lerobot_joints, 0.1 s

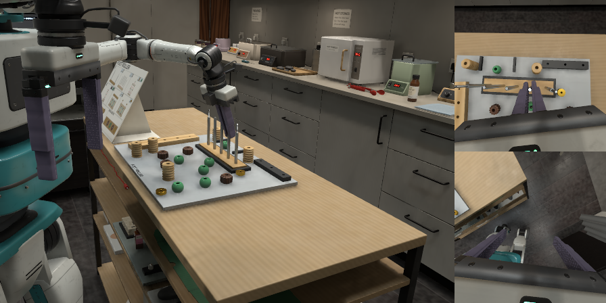R joints 129 52 -96 123 -56 97 -108, 317 -195 273, 0 0 -100, 0 -100 0, 128. L joints 122 84 -123 107 -106 82 -108, 441 520 117, 23 26 -94, 75 -67 0, 9. Torso joints 387. Base. Camera 655 -749 493, -16 93 -32, 98 18 3
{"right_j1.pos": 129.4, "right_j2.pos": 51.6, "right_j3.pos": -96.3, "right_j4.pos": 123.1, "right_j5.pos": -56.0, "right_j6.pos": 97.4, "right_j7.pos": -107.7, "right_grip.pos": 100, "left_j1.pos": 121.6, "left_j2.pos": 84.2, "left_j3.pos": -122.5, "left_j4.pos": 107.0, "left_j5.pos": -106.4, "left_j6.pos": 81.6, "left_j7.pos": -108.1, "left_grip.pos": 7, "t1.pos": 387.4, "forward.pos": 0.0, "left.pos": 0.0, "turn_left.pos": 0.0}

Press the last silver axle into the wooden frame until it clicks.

{"right_j1.pos": 129.5, "right_j2.pos": 51.6, "right_j3.pos": -96.2, "right_j4.pos": 123.0, "right_j5.pos": -55.9, "right_j6.pos": 97.4, "right_j7.pos": -107.7, "right_grip.pos": 100, "left_j1.pos": 121.7, "left_j2.pos": 84.1, "left_j3.pos": -122.2, "left_j4.pos": 106.7, "left_j5.pos": -105.7, "left_j6.pos": 82.0, "left_j7.pos": -108.5, "left_grip.pos": 20, "t1.pos": 387.3, "forward.pos": -0.1, "left.pos": 0.1, "turn_left.pos": 0.0}
